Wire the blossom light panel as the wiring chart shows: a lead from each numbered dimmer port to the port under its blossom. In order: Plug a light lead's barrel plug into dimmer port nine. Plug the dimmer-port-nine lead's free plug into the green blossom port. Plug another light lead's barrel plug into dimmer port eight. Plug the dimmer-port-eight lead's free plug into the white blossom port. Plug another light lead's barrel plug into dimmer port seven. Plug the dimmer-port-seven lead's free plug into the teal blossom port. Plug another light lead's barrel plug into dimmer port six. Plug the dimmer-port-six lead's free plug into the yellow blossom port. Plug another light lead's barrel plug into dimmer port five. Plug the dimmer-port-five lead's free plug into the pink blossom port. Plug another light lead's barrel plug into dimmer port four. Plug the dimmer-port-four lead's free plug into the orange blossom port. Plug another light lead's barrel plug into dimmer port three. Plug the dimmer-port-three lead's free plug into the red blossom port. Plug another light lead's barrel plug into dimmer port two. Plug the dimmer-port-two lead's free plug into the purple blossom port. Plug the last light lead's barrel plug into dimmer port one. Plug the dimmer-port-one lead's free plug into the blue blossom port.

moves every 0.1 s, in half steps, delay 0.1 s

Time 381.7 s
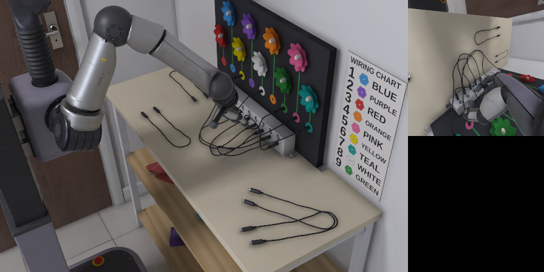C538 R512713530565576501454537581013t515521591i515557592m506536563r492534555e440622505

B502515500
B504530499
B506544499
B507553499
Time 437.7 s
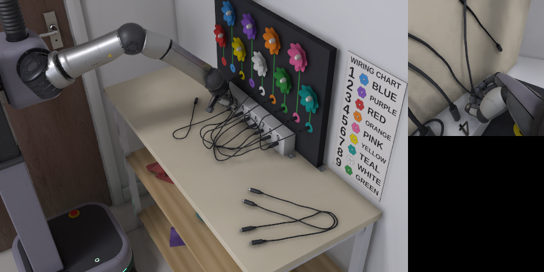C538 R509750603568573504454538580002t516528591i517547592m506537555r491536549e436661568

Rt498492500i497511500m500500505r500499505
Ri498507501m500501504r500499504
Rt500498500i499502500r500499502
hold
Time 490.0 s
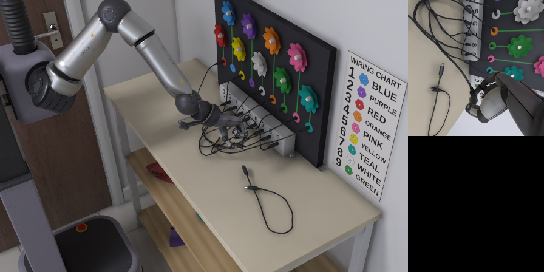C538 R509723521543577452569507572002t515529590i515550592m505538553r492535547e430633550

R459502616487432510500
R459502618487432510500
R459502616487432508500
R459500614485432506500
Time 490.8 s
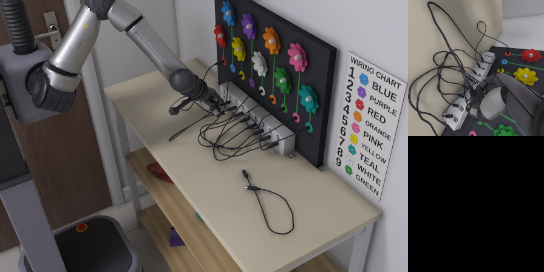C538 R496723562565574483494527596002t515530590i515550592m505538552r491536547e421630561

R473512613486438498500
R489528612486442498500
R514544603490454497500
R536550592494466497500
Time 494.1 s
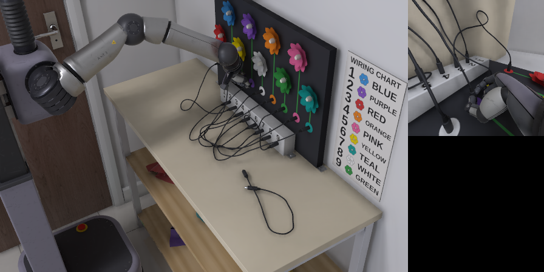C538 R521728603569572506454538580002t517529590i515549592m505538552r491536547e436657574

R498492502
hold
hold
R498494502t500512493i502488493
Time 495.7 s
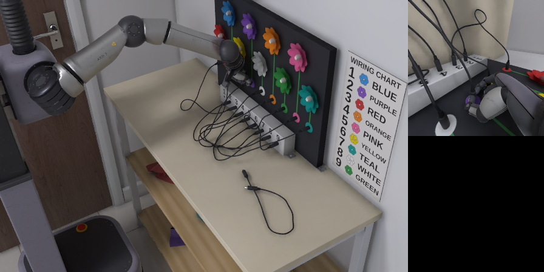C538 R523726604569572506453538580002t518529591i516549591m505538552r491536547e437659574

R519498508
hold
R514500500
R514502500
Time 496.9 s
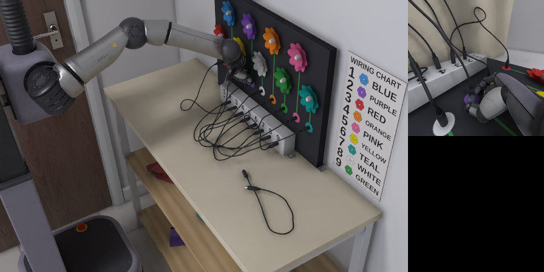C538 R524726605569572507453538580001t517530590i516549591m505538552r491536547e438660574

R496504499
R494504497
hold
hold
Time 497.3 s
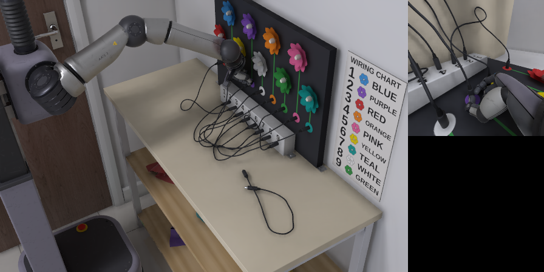C538 R523727605570572506454538580001t516530591i516549591m505538552r492536547e437658574

hold
hold
hold
hold
Rt500511494i502491495
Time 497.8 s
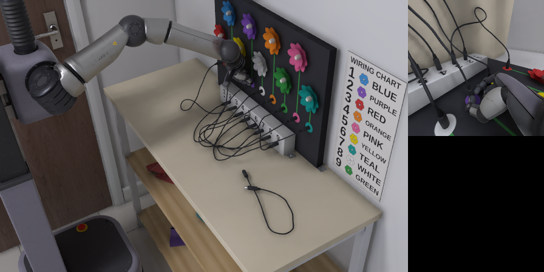C538 R523727605569572506454538580001t516530591i516548591m505538552r492536547e437659574

Rt500500499i500499500
Rt500498500i499501500
Rt501497500i499503500
Rt500494500i499506500m500499502r500499502
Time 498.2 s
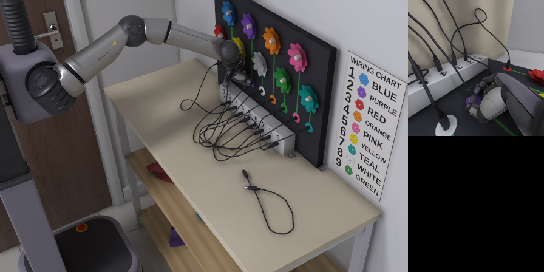C538 R523727604569572506454538580002t516529590i516549591m505538552r492536547e437659574

Rt499495500m500499505r500499504
Rt498497500r500499504
Rm500500505r500499505
Rt499500500m500500505r500499504
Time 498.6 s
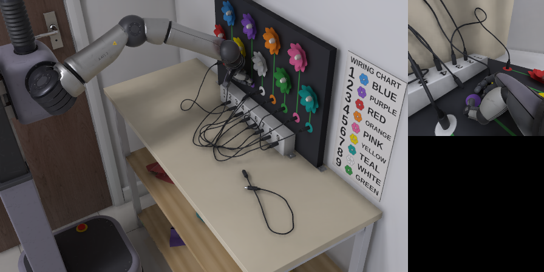C538 R523727604569572506454538580009t515524590i515554591m505537557r492535551e437659574

Rr500499504
R496500501m500500503
R494502497499502504500
R489506495497502506500
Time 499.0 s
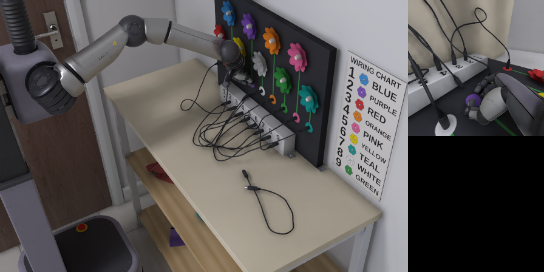C538 R523727604569572506454538580009t515524590i515554591m505537562r492534555e437659575

R489508493497504506500
R489508495497502504500
hold
hold
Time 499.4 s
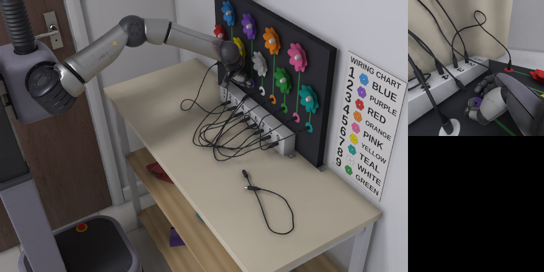C538 R522729603567574504454537580009t515524590i515554591m505537562r492534555e437659575

hold
hold
Rt500505500i500495500
hold
Ri500495500
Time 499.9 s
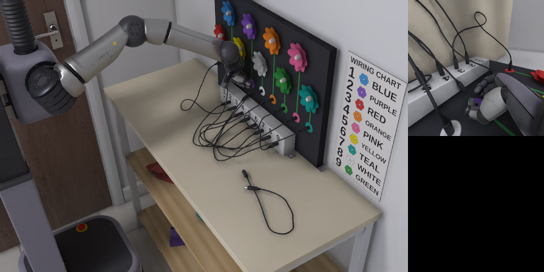C538 R521729603567575503454538580004t515527590i515551592m505537562r492534555e437659575

Ri501495500
Rt500501500i501495500
Rt500502500i501495500
Rt500503500i500495500
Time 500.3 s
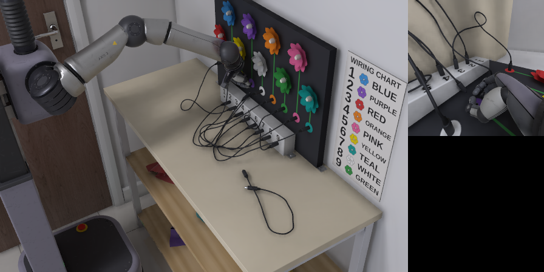C538 R521729603567575503454538580000t515530591i516545592m505537562r492534555e437659575

Rt500504500
Rt500504500
Rt500504500
Ri500499499
Rt501502498i501497498m500500499r500500499
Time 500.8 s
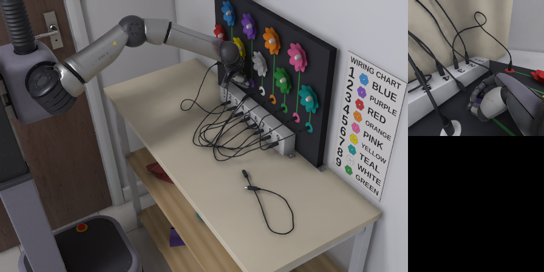C538 R521729603567575503454538580000t515534591i516543592m505537562r492534555e437659575

Rm500500498r500500498
R498494500t500502498m500500497r500500498
R498492500r500500498
Rm500500498r500501498
Rm500500498
Rr500501499
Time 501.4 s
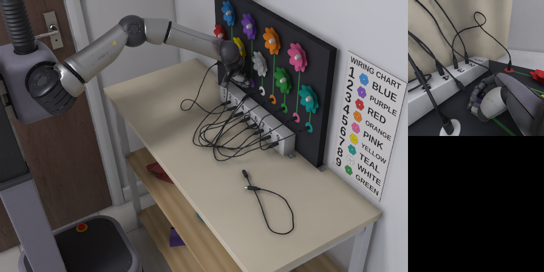C538 R521728603567575503454538580000t514533590i517542592m505537558r492534552e437659575

Rr500500499
hold
Rt500501500i500499499
Rt500496500i499505500m500500502r500500502
Rt500490500i499513500m500499504r500499504
Rt500489501i498514500m500500502r500499504
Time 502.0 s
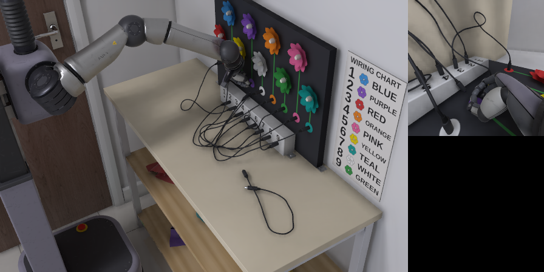C538 R521728603567575503454538580000t514530590i516548592m505537559r492534553e437659575

Rm500500503
Rt500496500i499504500
hold
hold
hold
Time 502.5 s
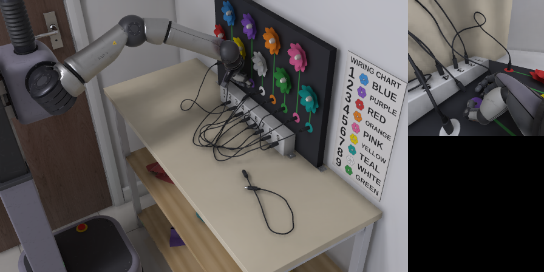C538 R521728603567575503454538580013t514522590i514557592m505537562r492533555e437659575

hold
R496502499506496501500
R493510495514486502500
R489516491527476503500
R488522489535470503500
R488526489539468505500
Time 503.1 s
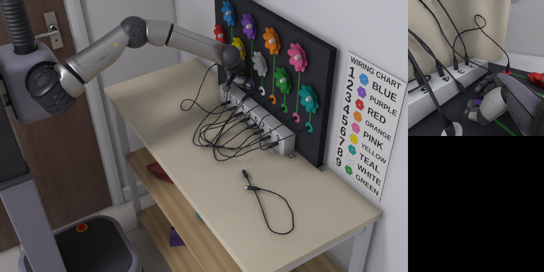C538 R520730603565574517446529579013t514522590i514557592m505537562r492533555e441659569

R495528493539468507500
R500530498535472507500
R504534501529478506500
R504532503521486505500
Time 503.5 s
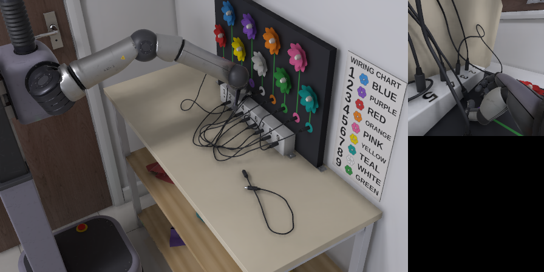C538 R520735603556570544432509572013t514522590i514557592m505537562r492533555e448669560

R502522502
R498510502
R498502500
hold
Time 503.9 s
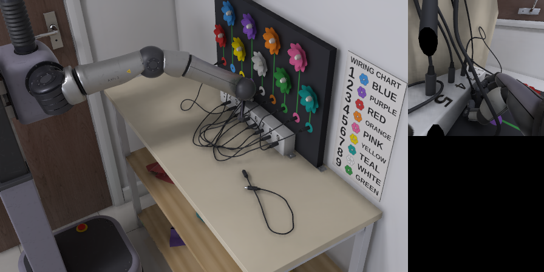C538 R520739603553568551428503569013t514522590i514557592m505537562r492533555e450675558

hold
hold
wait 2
Rt500505500i500495500
R496498501
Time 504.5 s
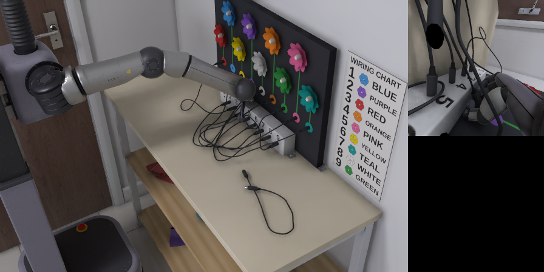C538 R520740603553568551428503570012t514522590i514557592m505537562r492533555e450675558

Ri500495500
Ri501495500
Rt500501500i501495500
Rt500501500i501495500
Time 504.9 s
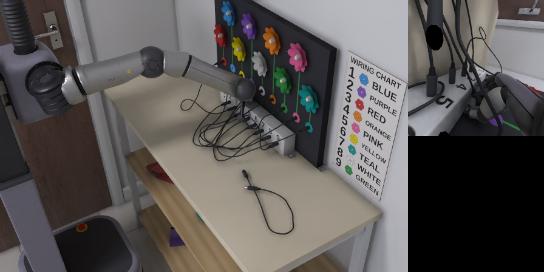C538 R520740603553568551428503570004t514527591i515551592m505537562r492533555e450675558

Rt500502500i500499500
Rt500502498i500497498m500500499
Rt501506497i501493496m500500497r500500498
Rt501509495i502490494
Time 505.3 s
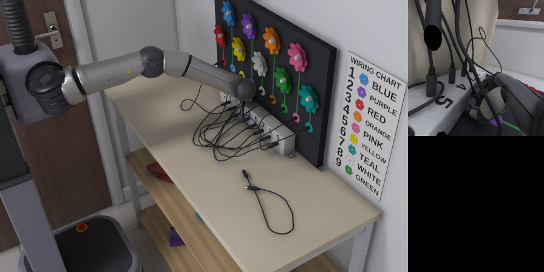C538 R520740603553568551428503570003t514527590i515548592m505537562r492533555e450675558

Rm500500497r500500497
Rt501510496i502490495m500500497
Rt501507497i501492496r500500498
Rt501504499i500495498m500500497r500500498
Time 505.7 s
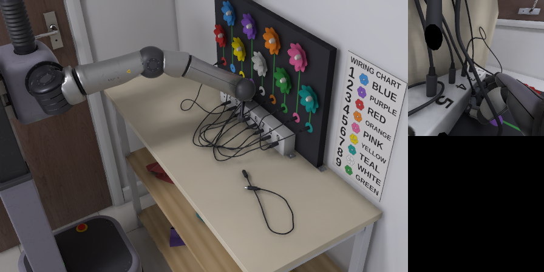C538 R520739603553568551428503570002t514528590i517547592m505537558r492533552e450675558

Ri500495497r500500498
Rt501505498m500500498r500500498
Rm500500498r500501498
Rm500500498r500501498
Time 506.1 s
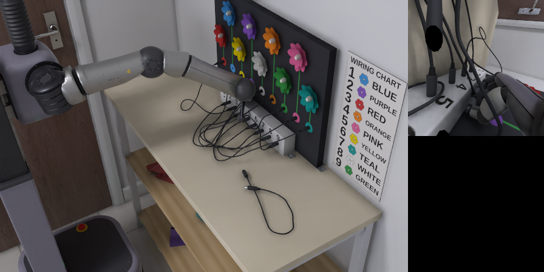C538 R520740603553568551428503570002t515527590i516547592m505537555r492534550e450675558

R496496501
R492494499
R483490496494506497500m500501499r500501499
R475484491481514494500e477424521
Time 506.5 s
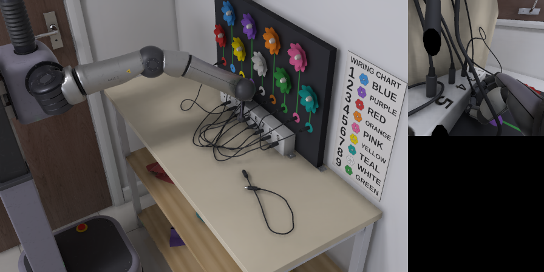C538 R520739603553568551428503570002t515527590i516547592m505537553r492535548e449673558

R464480487469522494500i501494497r500501499
R460480485463526493500t501507497i501493496r500501499
R457482482463528495500t501508497i501492496
R457482480465528497500t501509496i501491495
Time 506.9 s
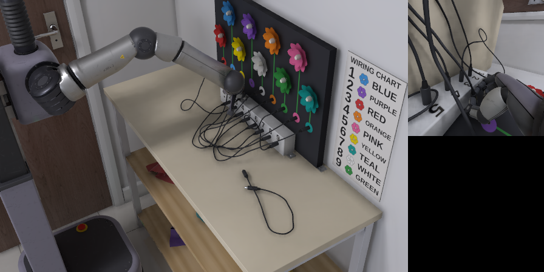C538 R515737600561573532438518577002t515528590i516547592m505538553r492536547e441657565

R459482479467526498500t501510495i501490494
R461482483471524498500
R474486489478518499500
R492492499486512500500
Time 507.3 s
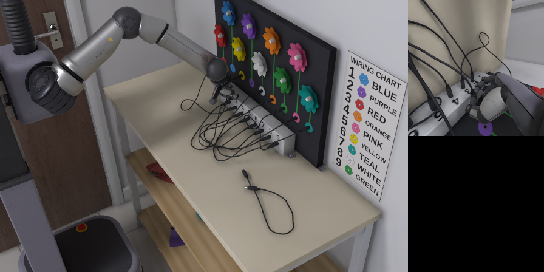C538 R508734596565575508451534580002t514528590i517547592m505538553r492536547e432649573

R504496503
hold
hold
hold
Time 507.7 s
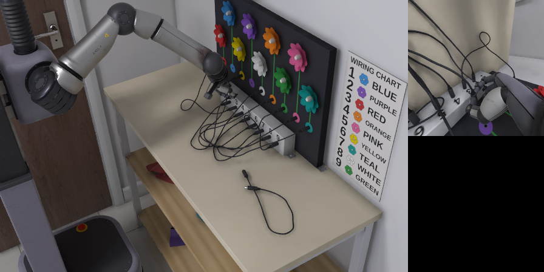C538 R509734596565576502454537580002t514528590i517547592m505538553r492536547e431649575

hold
R507492507
R516486512
R527478519498500500500t503510496
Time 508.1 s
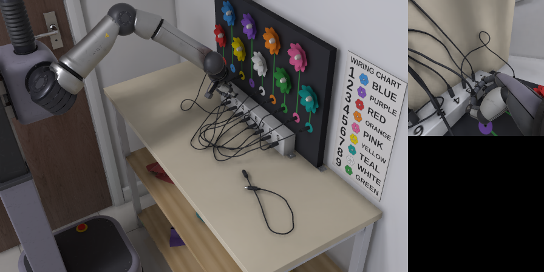C538 R510733596565576502454537580002t514528590i517547592m505538553r492536547e432650575

R533474522
R535472524
R531478522
R524484517500502500500
